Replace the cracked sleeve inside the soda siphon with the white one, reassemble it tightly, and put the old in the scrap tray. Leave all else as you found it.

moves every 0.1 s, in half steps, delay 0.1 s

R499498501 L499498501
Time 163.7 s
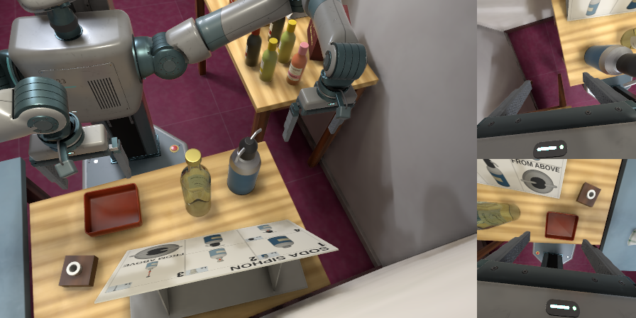C561 R435672327500600500403500476128e353617308 L567681371500600500403500476128e558626455

R499494501 L497494503
R499484501e503486500 L497482503e501484496
R497468503e501470499 L497466503e500468497
R496450502e501454499 L499448501e501452496
R496436502e503446500 L496436502e498442496
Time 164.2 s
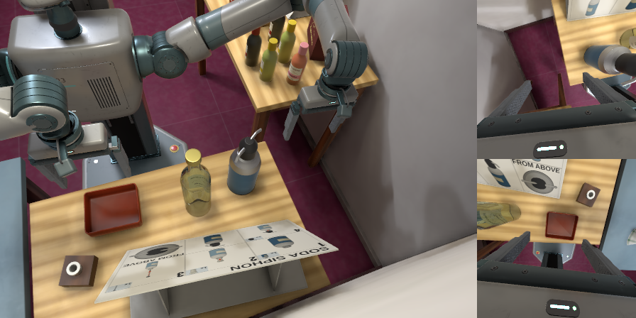C561 R435670327500600500403500476128e353615308 L567678371500600500403500476128e558624455

R497434500e503444500 L497434500e498440496
R499436501e504444501 L497436500e498440496
R497442503e503446500 L499442501e501444496
R497444503e503446500 L497442503e500446497
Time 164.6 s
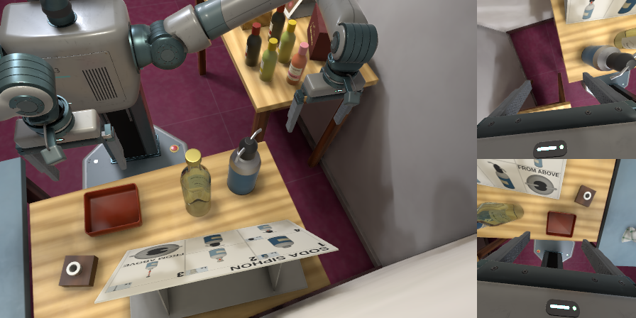C561 R435659327500600500403500476128e353605308 L567668371500600500403500476128e557614454

R497446503e501448499 L497444503e501448499
R496446502e501448499 L497444503e500446497
R497446500e501450499 L496446502e501448496
R497448500e503452497 L497448500e501448496
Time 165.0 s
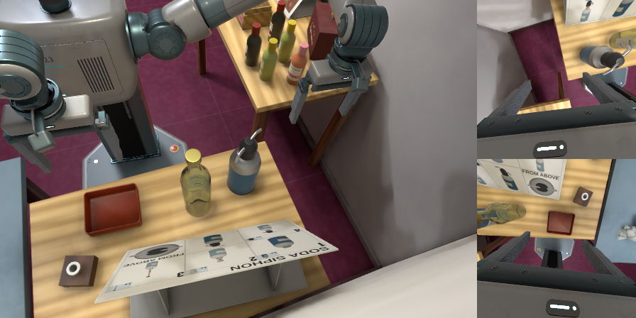C561 R435650327500600500403500476128e353596308 L567659371500600500403500476128e557605455

R499456501e503454497 L497456500e503454497
R497470503e504466496 L499468501e504466498
hold
hold
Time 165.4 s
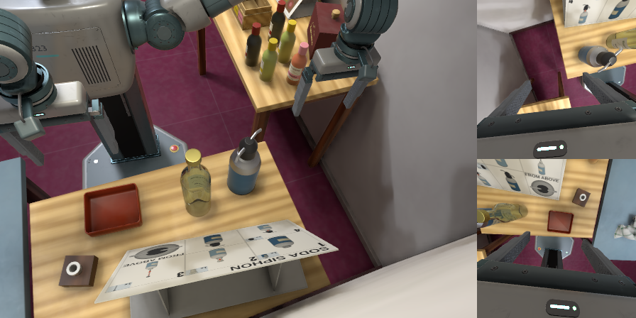C561 R435643327500600500403500476128e353588308 L567651371500600500403500476128e558596455

hold
hold
hold
B500501500
B496507500
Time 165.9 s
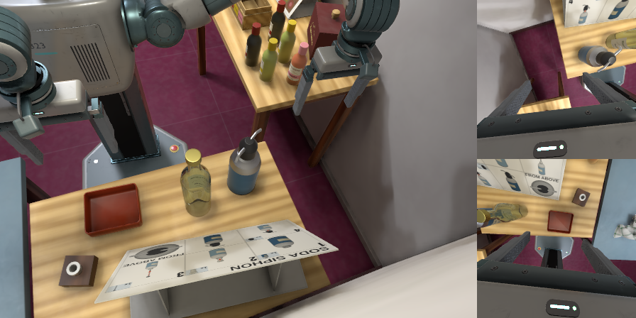C561 R435642327500600500403500476128e353587308 L568651371500600500403500476128e558596455

B488518500
B479530500
B473540500
B468547500
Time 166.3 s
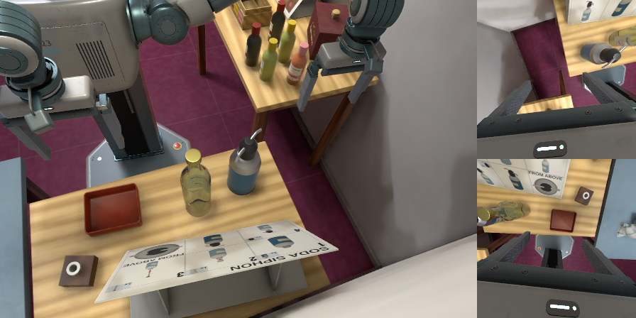C561 R439643332500600501403500476128e358587314 L572650376500600501403500476128e563596461

B466550500
B468549500
B472543500
B478534500
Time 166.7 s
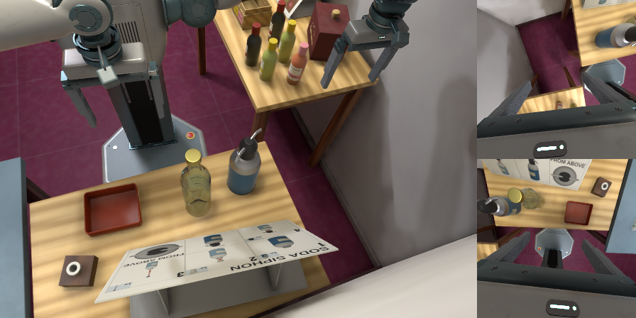C561 R458642352500600500403500476128e375587332 L590651396500600500403499476128e580596479

L491496497 B485523500
B493510500
hold
hold
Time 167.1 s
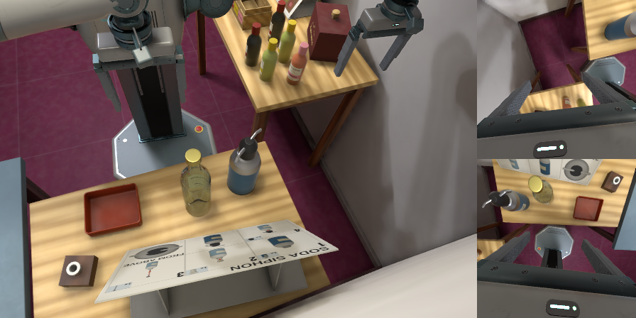C561 R466642361499600500403499476128e383587341 L599651405499600500403499476128e589595488

hold
hold
hold
hold
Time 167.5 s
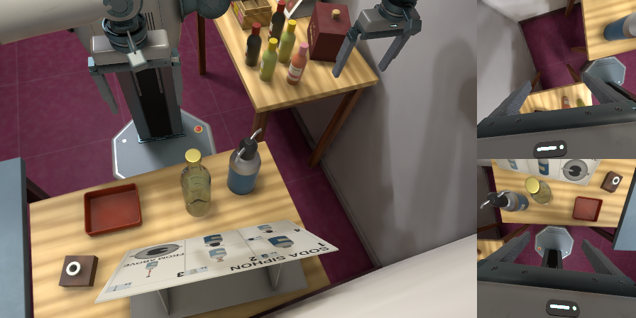C561 R465642360500600500403500476128e383587341 L597651404500600500403500476128e588596488

hold
hold
hold
hold
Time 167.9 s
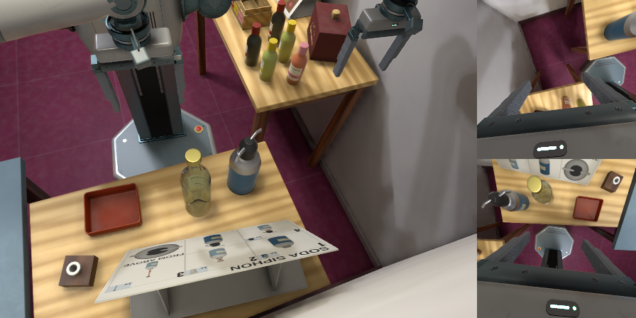C561 R465642360500600500403500476128e383587341 L598651404500600500403500476128e588596488

hold
R506498511506504500500
R516496524511512500500
R538490544524524498500
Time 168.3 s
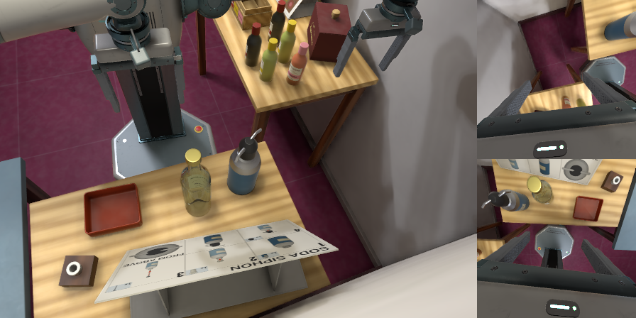C561 R466642361500600501403500477128e384587341 L598651404500600500403500476128e588596488

R562484563535538497500 L497496503
R590470582548554496500e564510502 L503492511501500496500
R615458594556568495500e571508506 L512486522502502489500
R635440596561578494500e570506510 L523474543505502477500
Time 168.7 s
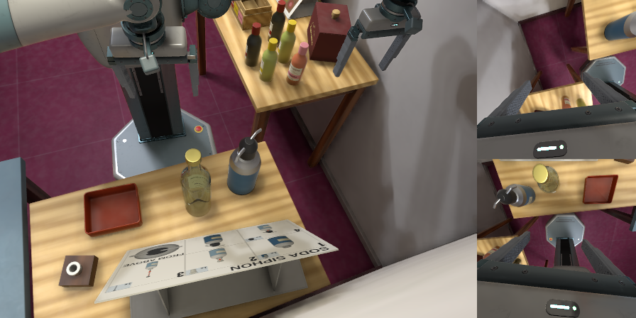C561 R475640370503598519400504496128e391589341 L598650404500600500403500476128e588596488

R646428590562586492500e561506511 L532460563505502469496
R651414578563590494500e554502512 L540448586506502462500e450452568
R654406567563594494500e544494514 L542444602504504457500e436448586
R649400552565594495500e532488516 L535450609503504462500
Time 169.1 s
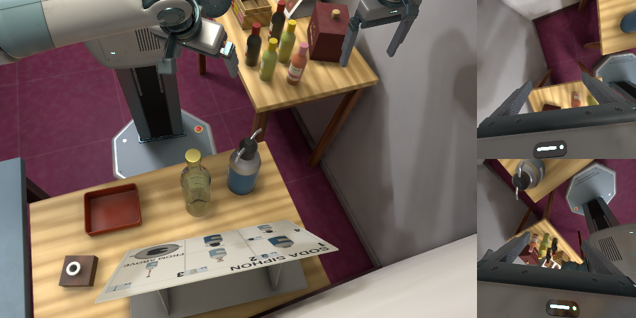C561 R499629385521586546410499544128e402589343 L604645413516599503404516478124e584592495

R641396539568596495500e520482516 L523464604500506470495
R631396527571594495500e506476517 L507484592495510482500
R618400514573594498500 L494506574491518495497
R595410507575588499500 L470528546486528506500
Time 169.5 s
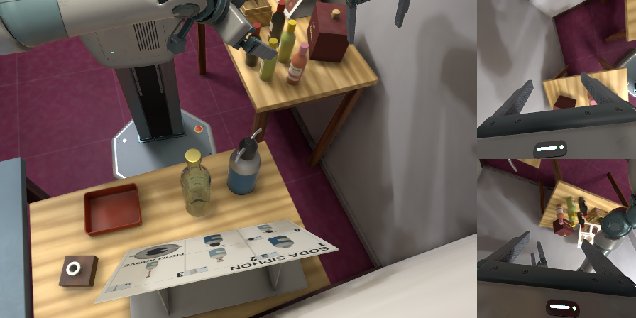C561 R524613392551566555446475580128e406585346 L609639431534594502408534481119e574589513

R572420502578584499500 L448544517482542519496
R547436500579578500500 L416554476476562529500
R525452499579572500500 L389554437470580538497
R504472501579564500500 L365538407466594539500
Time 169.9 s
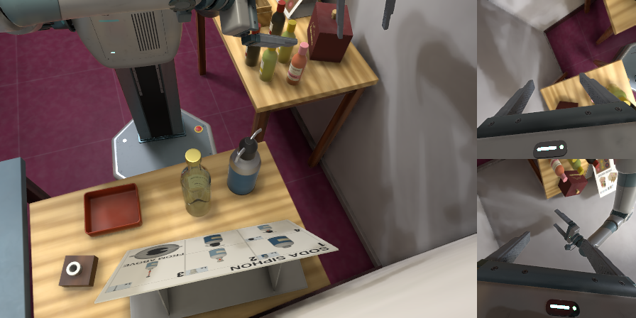C561 R539599393577543547487438577128e402578350 L602645435525596485403526499112e571602526

R487486502581558499500 L353516390464602538497
R469500504583550496500 L346488389463606534500
R456510503585546494500 L344466392461608530500
R445522500586542493500 L344444403460608523500
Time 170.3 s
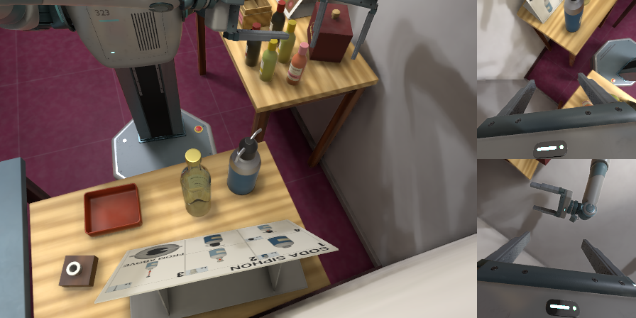C561 R538596394592523533509409540128e393571354 L579650418488592462414510550106e580619523

R439530495587538491500 L346432413458610516494
R436540487590536488500 L350426426456610509500
R435552475592534487500 L358424433456610503500
R441566461594536487500 L365432439456608497500
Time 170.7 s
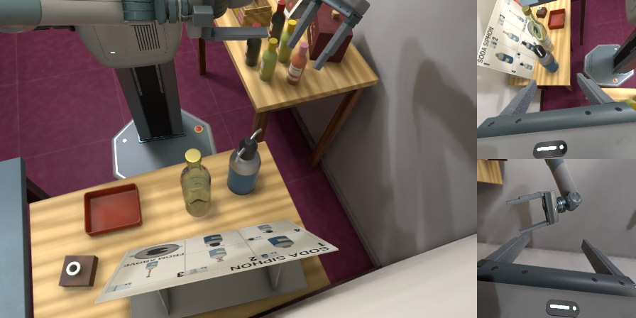C561 R529601393598505517508401487128e387579347 L553640403453579461459520589100e593630501

R444582448597536487500e520678420 L375440443456606492495
R451604435599540491500e532688434 L388458444456604483500e515526279
R458626428597542492500e539696449 L399476444455602477497
R466646428592544498500e547692467 L413502441455602469500
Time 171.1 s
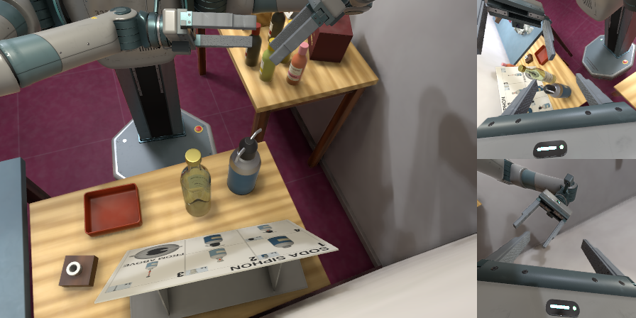C561 R520614385600495495493424436128e389607333 L532631392437574477520544588095e601637464

R474660434586544501500 L430524437456600465500
R480670443575544507500e552674500 L450548434458600458500e456500330
R480678454567544510500e551660512 L467566430460598455496e456478371
R478680468560544515500e552644524 L483582430464598450500e462458409
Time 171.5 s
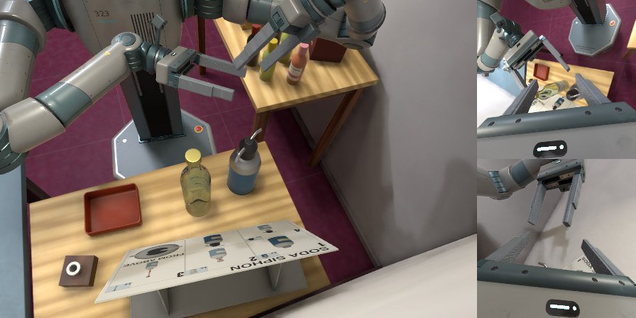C561 R515640373595504470473466410128e397639329 L520633381444583494571552547092e596638430

R475682482554542518500e551638531 L499590431467598447500e468444429
R474680495546540521500e549630538 L513592430471594446500e471438446
R473674505540538524500e545620542 L523588431476586447497e472436460
R474652514533532523500e540602543 L528576438483574454500e475440468
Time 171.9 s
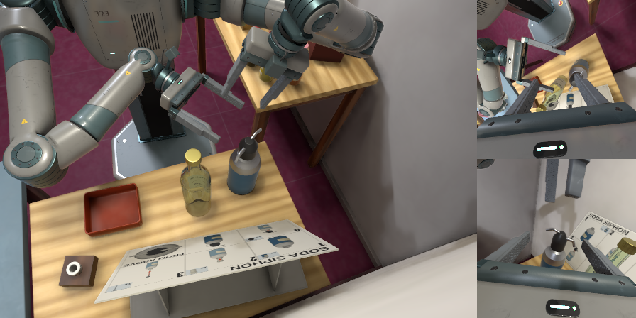C561 R512671368584526452453492412128e405663333 L518648369470595503595530489088e590630416

R475624521526526519500e532584539 L528560447487560461500e479456470
R479590519516520515500e524558530 L523542461491544472500e481476479
R484558515512514511500 L515526475494528480500e490488485
R490530507 L507514487495516487500e494492492
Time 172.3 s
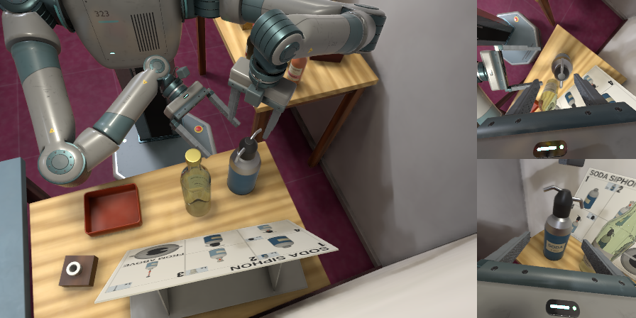C561 R508694371571543445439500421128e412679340 L523660359495600502587505451085e586621410

L501504496497506494500
hold
hold
R499498501
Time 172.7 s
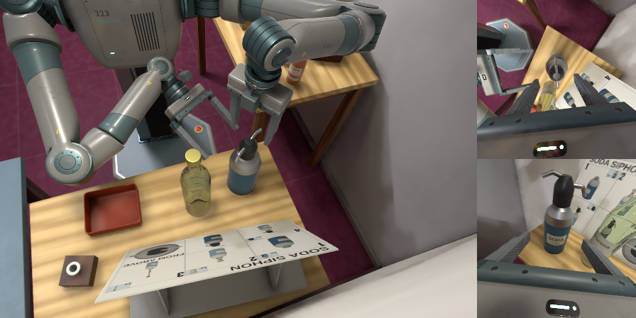C561 R507699372568547444436500423128e413681342 L524661357500600500584500445085e585620410

hold
hold
hold
R496496502 L494496503
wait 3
R497498503
